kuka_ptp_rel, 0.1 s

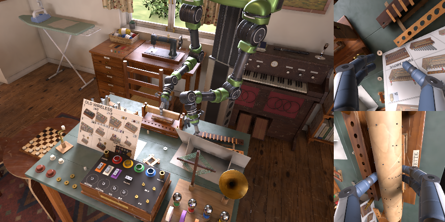R joints -10 -29 112 28 -28 146, 387 -141 85, 31 14 -94, -85 -39 -34, 45, tips 0 -31 144, 12 31 146, -12 31 146. L joints -15 0 105 -35 -108 -100, 428 161 150, -11 -8 -99, 21 97 -10, 58, tips 0 38 145, 12 -37 147, -12 -37 147. Torso joints 729. Base. Camera 1255 756 1133, -55 -54 -64, -72 69 3

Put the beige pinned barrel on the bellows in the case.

R: GRIP(30.2)
L: GRIP(58.3)
